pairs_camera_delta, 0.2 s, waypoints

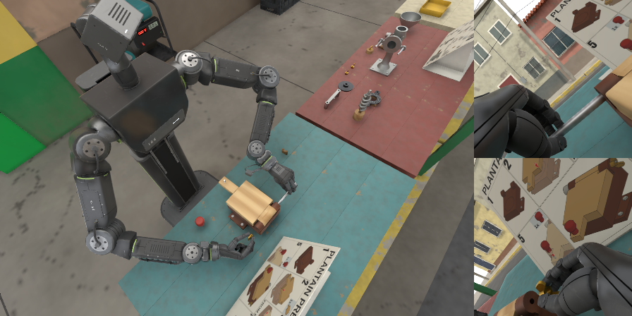R 44 280 833, 72 -61 33, 69 69 -21, 7, tips 13 28 105, 20 48 106, 6 49 105, -9 36 47, -18 35 42. L 200 126 911, 47 74 47, -56 -16 81, 5, tips 12 -29 103, 19 -46 105, 4 -46 105, -9 -36 47, -18 -35 43. Base. Camera 923, -9 -54 -84

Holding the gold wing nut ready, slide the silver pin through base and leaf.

R: position x=+0 y=+0 z=+0 grip=-7 thumb thumb_x=+2 thumb_y=+10 thumb_z=-3 index index_x=-1 index_y=-6 index_z=-2 middle middle_x=-1 middle_y=-6 middle_z=-2 ring ring_x=+0 ring_y=-1 ring_z=+0 little little_x=+0 little_y=+0 little_z=+0 | L: position x=-16 y=+15 z=-8 rotation rx=-0.2 ry=+0.0 rz=+0.0 grip=-5 thumb thumb_x=+1 thumb_y=-14 thumb_z=-5 index index_x=-2 index_y=+7 index_z=-3 middle middle_x=+1 middle_y=+8 middle_z=-4 ring ring_x=+0 ring_y=+1 ring_z=+0 little little_x=+0 little_y=+0 little_z=+0 | base forward=+0 left=+0 turn_left=+0.0
